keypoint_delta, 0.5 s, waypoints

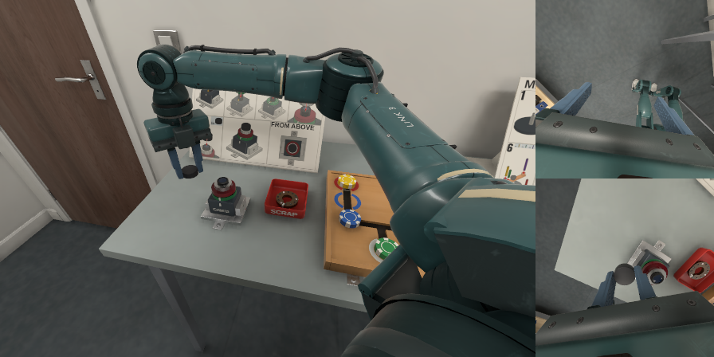R -173 305 422, 0 100 0, 85 0 53, 33. L -495 208 -55, 0 100 0, 79 0 61, 110. Base. Head -37 38. Camera 1280, 0 62 79, 100 0 0

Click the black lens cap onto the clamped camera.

R568501500517500498487500502 L500499500500501500500501500 B500500500 E501500
